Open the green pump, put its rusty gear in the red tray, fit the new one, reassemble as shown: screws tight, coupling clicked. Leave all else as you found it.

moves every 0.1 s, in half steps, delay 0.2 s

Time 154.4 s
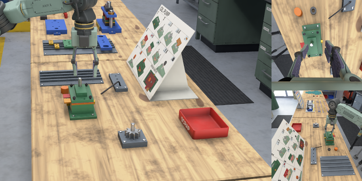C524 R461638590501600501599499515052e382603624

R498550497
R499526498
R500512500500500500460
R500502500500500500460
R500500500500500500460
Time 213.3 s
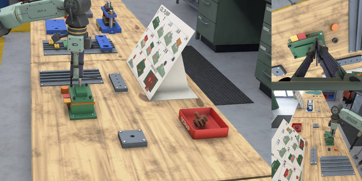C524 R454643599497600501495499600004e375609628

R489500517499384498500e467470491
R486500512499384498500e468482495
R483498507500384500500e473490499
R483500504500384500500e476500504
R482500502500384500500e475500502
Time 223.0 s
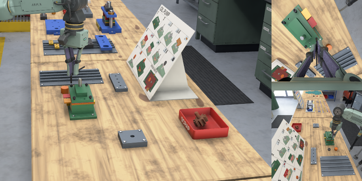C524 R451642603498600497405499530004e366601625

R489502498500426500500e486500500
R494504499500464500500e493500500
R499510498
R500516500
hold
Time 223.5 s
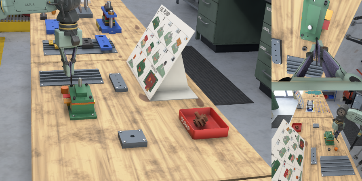C524 R447642603501600497412499453004e361601626

R500504500
hold
hold
R507500503501542502500
R514500503501584502500e532532512
R516500502498596501500e537536512
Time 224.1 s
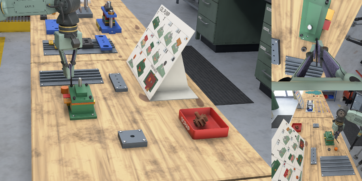C524 R447644603501600497412499453004e361602626

R516500499499598498500e534536511
R517500496499598498500e531526506
R514500493500600500500e523504499
R512500489500598500500e521504498
R511500488499600498500e514494496
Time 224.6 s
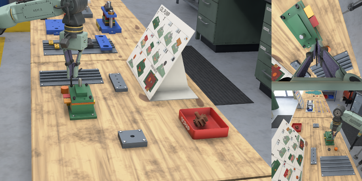C524 R451644603497600498407498537004e370610629

R508500487497600499500e512498497
R506500484500598500500e511498498
R503500483500598500500e508498497
R500498486500584500500e507506500
R499492498497508499500e494494499
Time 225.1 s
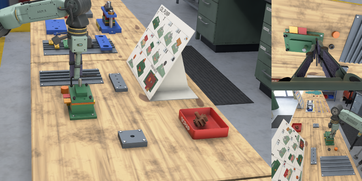C524 R454644600496600501476498597004e375610628

R499484513497430499500e484470491
R495486518500390500500e480468492
R492496517500382500500
R491500516500382500500
R487500513500382500500e469480494
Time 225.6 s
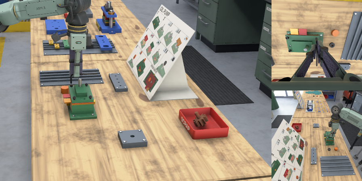C524 R453642600497600500463499593004e373605627

R484498508500384500500e469488497
R482500505500382500500e473500503
R482500502500384500500e472498502
R484500498500394500500e473490496
R489500498500428500500e482494498
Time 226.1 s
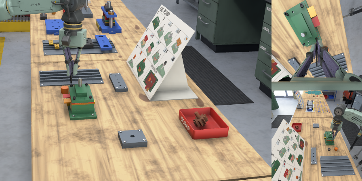C524 R449642603499600497400499496004e363601626

R495504496500466500500e496508505
R497512499e504520509
R500516500e505524511
R500510500500500500500e504516507
R500504500
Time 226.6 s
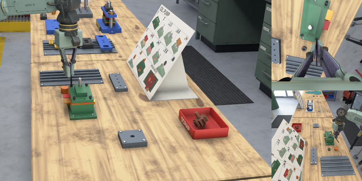C524 R447643603500600497412499453004e361602626

hold
hold
R507500503500542500500
R514500503500584500500
R516500502500598500500e538534511
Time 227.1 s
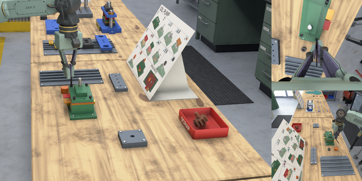C524 R448644603500600497407499463004e363606628

R516500499500600500500e528514503
R517500496500600500500e521500498
R514500493499600498500e521502498
R513500491499598498500e514496496
R511500488500598500500e518504498
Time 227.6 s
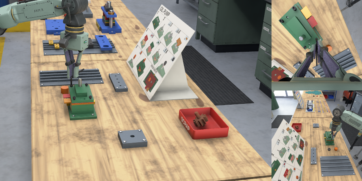C524 R452644603497600498416498555004e371610629

R508500487500598500500e512496497
R506500484499598498500e511498498
R503500483499600498500e508498497
R501498487500584500500e502492496
R499492498498510501500e493478493
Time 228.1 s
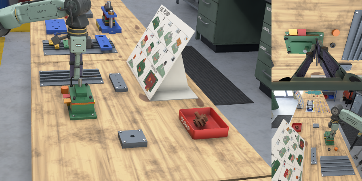C524 R454644600497600501485498599004e374609628

R498484511497428499500e486470490
R497486517499392498500e482472491
R494496516500386500500e476470489
R489500517500382500500e474476493
R486500514500384500500e474490498
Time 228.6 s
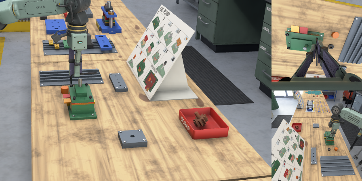C524 R454642601497600499453499588004e372604626

R482500509500384500500e476502504
R483500504500382500500e475498502
R481500501500380500500e475500502
R482500498500390500500e478502503
R489502498500428500500e487502502
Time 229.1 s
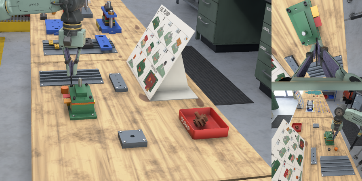C524 R449642603499600497400499496004e365601625

R497504499498468501500
R500510500498490501500
R500514500500496500500
R500510500
R500506500
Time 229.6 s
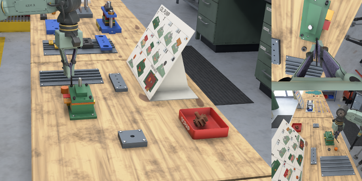C524 R447643603500600496412498452004e361601626

R500502500
hold
R500502500500508500500
R507500503500542500500
R514500503500580500500
R516500502500596500500e534534511
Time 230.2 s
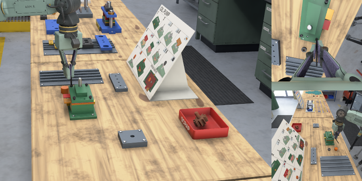C524 R447644603501600497409499458004e361602626

R516500499501598497500e532530508
R517500496501600497500e531524506
R514500493500598500500e523504499
R513500491500598500500e518496495
R511500488499600498500e513492494
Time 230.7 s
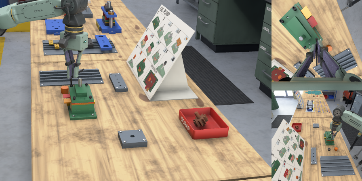C524 R451644603498600498411499546004e370611629

R508500487499600498500e515500497
R506500484499600498500e509494496
R503500483500600500500e511500498
R500498486500582500500e504500499
R499492498497508499500e493478493
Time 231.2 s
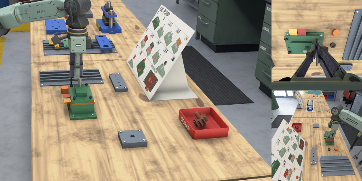C524 R454644600497600501486499599004e374609628

R499484513497428499500e482462488
R497486517500390500500e476458485
R494496516500384500500e475468488
R489500517500380500500e476486497
R486498514500382500500e479502504
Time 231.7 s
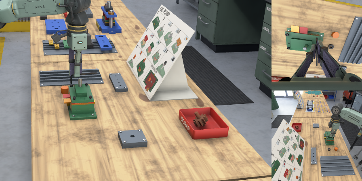C524 R453642601497600499453499588004e371603626

R484500508500384500500e475498502
R482500505500382500500e476502504
R481500501500384500500e475500502
R483500499500392500500e478502503
R489502498500428500500e489508505
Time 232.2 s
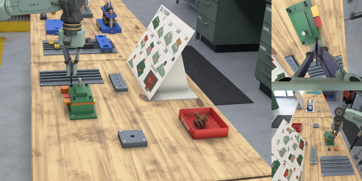C524 R449642603500600497400499496004e365601626

R496504498498466501500e497514507
R499510498
R500514500500498500500
R500510500
hold
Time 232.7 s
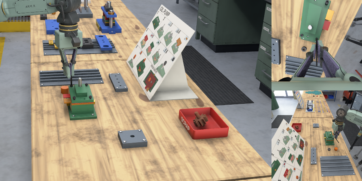C524 R447644603501600497412499452004e362603627

R500502500
hold
R501502502500508500500
R507500503500542500500
R514500503500580500500
R516500502500596500500e537536512
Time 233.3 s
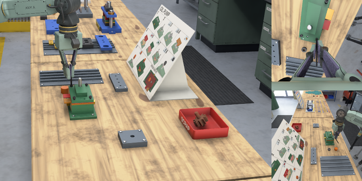C524 R447644603501600497409499458004e362604627

R516500499500600500500e531524506
R516500494501598497500e521502498
R514500493499598498500e517496496
R513500491500600500500e516492494
R511500488500598500500e518502498
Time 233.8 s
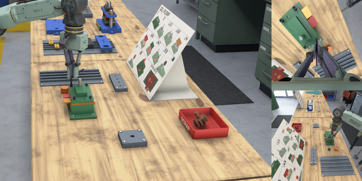C524 R451644603498600498411499546004e370610629

R508500487499598498500e512496497
R506500484499600498500e511500498
R503500483500600500500e508498497
R501498487498586501500e505494497
R499492498497510499500e493478493
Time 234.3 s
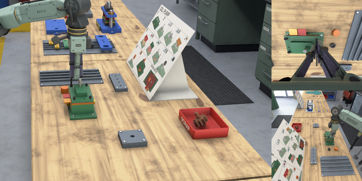C524 R454644599497600501494499600004e375609628

R498484511499428498500e484470491
R497486517500390500500e482472491
R495496518500382500500e476470489
R489500517500384500500e471478493
R484498513500384500500e473488499
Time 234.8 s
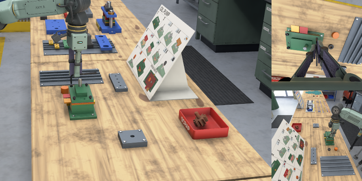C524 R453642601497600499443499582004e370602626

R484500508500384500500e476502504
R483500504500382500500e476504504
R481500501500382500500e476504504
R482498498500390500500e477498501
R487502499500426500500e483496499
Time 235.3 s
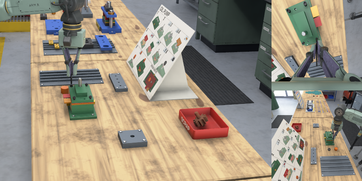C524 R449642603500600497401500486004e363601626

R496504501500468500500
R500510500498490501500
R499516498
R499512498500500500500
R500504500
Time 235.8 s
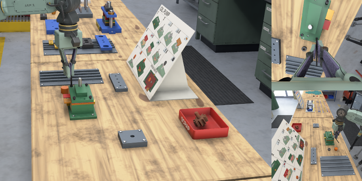C524 R447644603501600497412499453004e361602626

hold
hold
R507500503500542500500
R514498503501584502500
R516500502499596503500e538534511
R516500499500598500500e534530508
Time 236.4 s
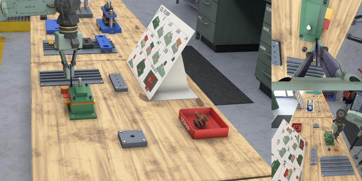C524 R448644603500600497404499473004e365606628

R517500496499600498500e531526506
R514500493499598498500e521504498
R513500491499600498500e521504498
R511500488500598500500e514494496
R508500487500598500500e512498497
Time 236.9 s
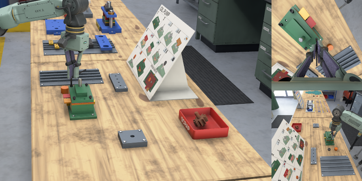C524 R452644603497600499422498562004e372610629

R506500484499600498500e512498497
R502500484499598498500e506498498
R500498486499584498500e507504500
R499492498498508501500e501492497
R501484512498428501500e489470491
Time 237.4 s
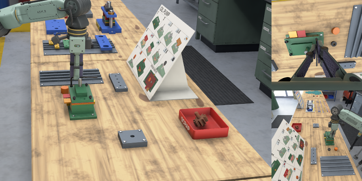C524 R454644599497600502495498600004e375609628

R497486517500390500500e482468491
R492496517500382500500
R488500515500386500500
R486500514500382500500e469480494
R484500508499382498500e469486497
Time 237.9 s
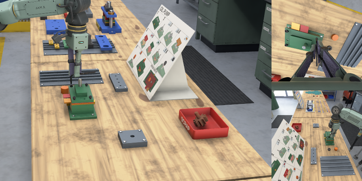C524 R453642601497600499443499582004e371604626

R483500504500384500500e475500502
R482498502500384500500e475500502
R483500499500392500500e473490496
R489502498500428500500e484494498
R496504498500466500500e496508505
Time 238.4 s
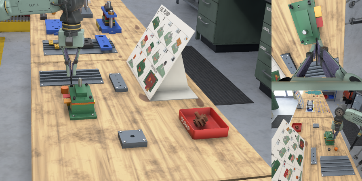C524 R448642603500600497403499475004e362600625

R500510500e504518509
R499516498498498501500e505524511
Re504516507
R500504500
hold
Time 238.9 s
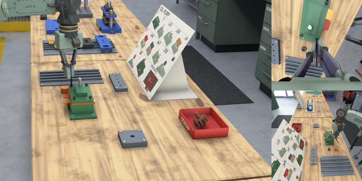C524 R447644603500600496412498452004e362604627

hold
R507500503500542500500
R514500503500584500500
R517500501500598500500e538534511
R516500499500600500500e532522505
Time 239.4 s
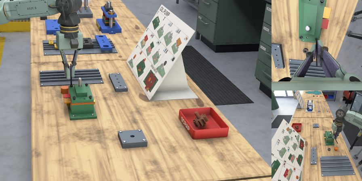C524 R449644603499600497402498481004e366608629

R516500494500600500500e522502497
R514500493499598498500e517496496
R512500489499600498500e513490494
R511500488499598498500e518502498
R508500487500600500500e512496497
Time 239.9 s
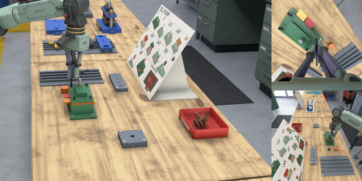C524 R452644603497600499421498562004e371610629

R506500484500600500500e511498498
R502500484500598500500e505496497
R501498487498586501500e501494497
R499492498498508501500e493480493
R498484511500428500500e486470490
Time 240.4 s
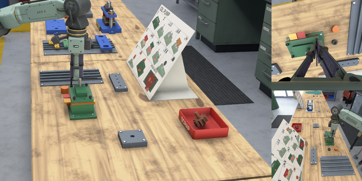C524 R454644599497600502503498600004e375609628

R495486518500390500500e482472491
R494494516499384498500e474470491
R491500516500382500500e474478493
R487500513500382500500e474488498
R484500508500380500500e476502504
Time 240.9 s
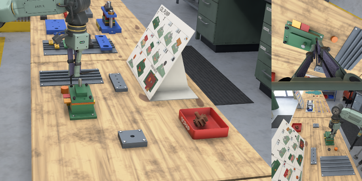C524 R453642602497600499427498568004e369601625

R482500505500382500500e472498502
R482500502500382500500e473502503
R483500499500390500500e478502503
R489502498500428500500e485502503
R496504498500466500500e493500500
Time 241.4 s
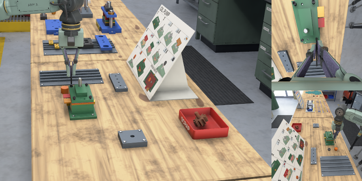C524 R448642603499600497403499476004e364601625

R499510498
R500514500
R500510500500500500500
R500506500
hold
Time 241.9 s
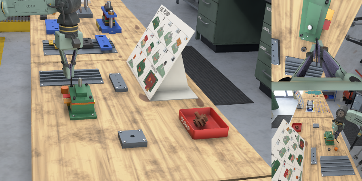C524 R447644603500600497412498453004e361602626

hold
R507500503500542500500
R514500503500584500500
R516500502500598500500e538536513
R516500499500598500500e534530508
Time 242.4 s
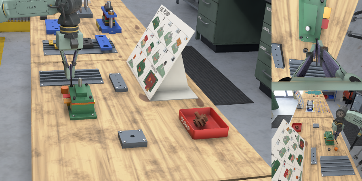C524 R448644603499600497404499473004e362604627

R516500494500600500500e532524505
R514500493500598500500e521504498
R513500491499600498500e521504498
R511500488499600498500e514494496
R508500487499600498500e512498497
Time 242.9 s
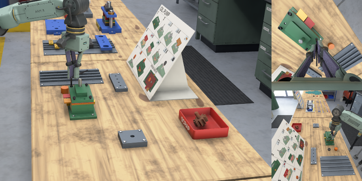C524 R453644602496600499427498568004e373610629

R506500484500600500500e509496496
R503500483500600500500e508496497
R500498486498584501500e510506501
R499492498497510499500e499494498
R499484513499428498500e484470491
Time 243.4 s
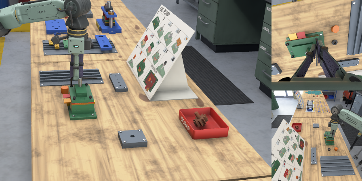C524 R454644598497600502509498600004e375610628

R497484517500388500500e481466489
R492496517500382500500e478474493
R489500517500382500500e470470491
R487500513500384500500e471482496
R484500508499384498500e473492499
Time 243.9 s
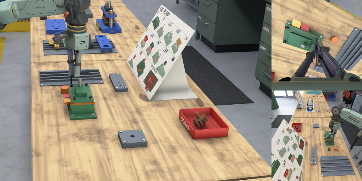C524 R452642602497600499426498568004e370602626

R482500505500384500500e473502503
R481498501500384500500e474496501
R484500498500392500500e473488496
R489502498500426500500e483496499
R496504498498466501500e496510505
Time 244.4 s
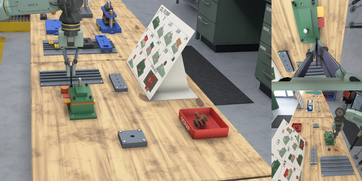C524 R448642603500600497406499467004e362600625

R500510500498490501500e504518509
R500516500e505522511
Re502514506
R500504500
hold
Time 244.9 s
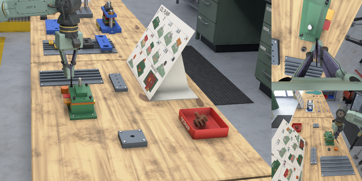C524 R447645603500600496412498453004e362603627

hold
R507500503502544499500
R514500503502584499500
R516500502500590500500
R513500501500578500500e529526507
R511500498499570498500e513500498
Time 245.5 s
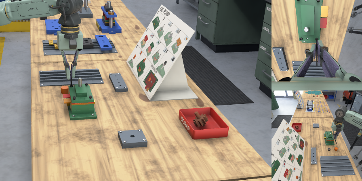C524 R449645603498600497401498490004e367610629

R511500498499564498500e506486494
R509500496499562498500
R509500496500564500500e517510501
R508500494500564500500e509494496
R507500493499564498500e511492495
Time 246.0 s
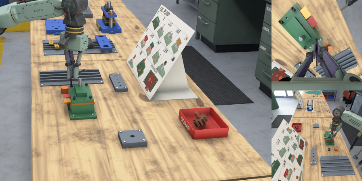C524 R452645603497600498414498550004e371610629

R507500493499564498500e513508501
R506500491500562500500e518514502
R506500494500548500500e509502499
R504500495498532501500e504490495
R502500496498526501500e498484494
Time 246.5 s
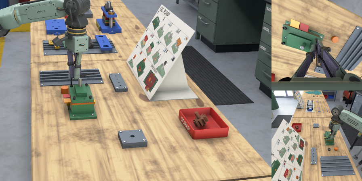C524 R453645601497600500449498586004e374611629

R502500496500526500500
R502500496500524500500
R502500496498524501500
R502500496498526501500
R502500496500526500500
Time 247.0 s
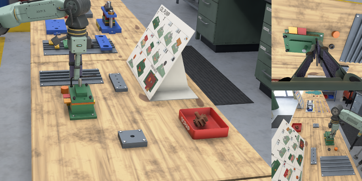C524 R454645600497600501470498595004e374609628

R501500494500526500500
R501500494498526501500
R501500494498526501500e503498498
R501500494498526501500e499488496
hold
